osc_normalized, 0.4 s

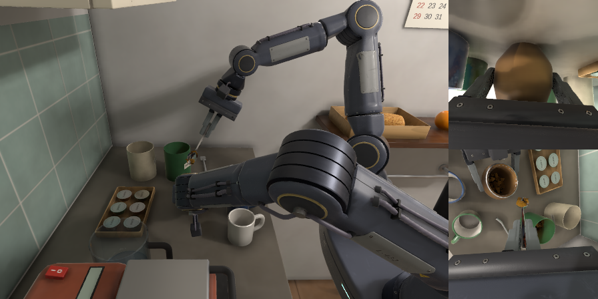R 496 -296 220, 44 4 -90, 89 -18 42, 7. L 521 -215 50, 0 -76 -65, 100 0 0, 90. Camera 479 435 563, -5 -88 -48, -100 3 3

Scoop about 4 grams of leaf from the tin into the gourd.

[0.077, -0.152, 0.024, 0.208, 0.075, -0.401, 0.99, 0.000, 0.000, 0.000, 0.000, 0.000, 0.000, -0.50]
